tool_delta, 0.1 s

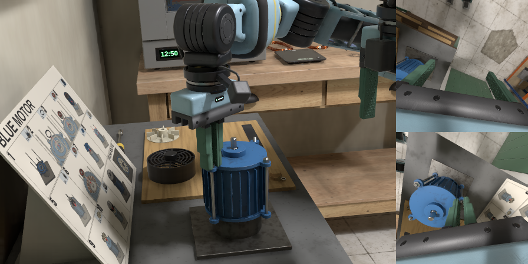R 2 315 681, -1 100 0, -73 -1 -69, 9. L 248 228 579, 0 100 0, 29 0 -96, 110. Base. Camera 479, -2 36 93, 100 6 0

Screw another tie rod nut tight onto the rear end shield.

R501500499500500514491 L501500500 B500500500
